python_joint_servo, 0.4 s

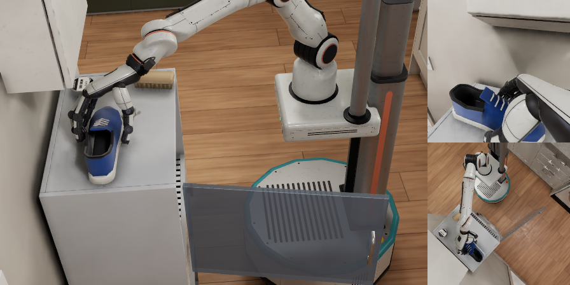R joints -38 26 67 -25 42 46, 705 507 1192, 13 49 -86, 99 -5 12, 93, tips 22 9 177, 30 125 178, 6 124 178, -18 124 173, -39 127 155. Torso joints 488. Camera 417 1802 2332, 0 -74 -68, -100 5 -5
arm.servo_j([-0.655, 0.457, 1.173, -0.430, 0.726, 0.799])
arm.gripper.move(0.093)
arm.move_thumb(0.022, 0.009, 0.177)
arm.move_index(0.030, 0.125, 0.178)
arm.move_middle(0.006, 0.124, 0.178)
arm.move_ring(-0.018, 0.124, 0.173)
arm.move_little(-0.039, 0.127, 0.155)
torso.move(0.488)

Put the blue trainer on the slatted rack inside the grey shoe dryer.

arm.servo_j([-0.658, 0.460, 1.177, -0.436, 0.718, 0.812])
arm.gripper.move(0.092)
arm.move_thumb(0.021, 0.009, 0.177)
arm.move_index(0.030, 0.123, 0.178)
arm.move_middle(0.006, 0.123, 0.178)
arm.move_little(-0.039, 0.126, 0.155)
